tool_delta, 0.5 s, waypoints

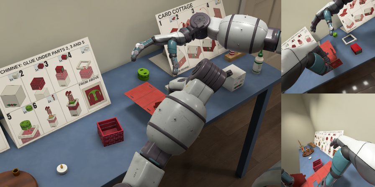R 56 798 1119, -35 61 -72, -94 -21 28, 119, tips 21 -27 144, 30 143 146, 5 143 146. L 149 855 934, 1 100 -1, 62 -1 -78, 0, tips 22 -50 153, 30 -66 154, 5 -66 154. Base. Camera 1021, 0 64 77, 100 0 0

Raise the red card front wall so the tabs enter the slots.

R495515466477504511500t500500500i500500499m500500500 L501506472505500500500t503467484i499519491m502511495 B500500500
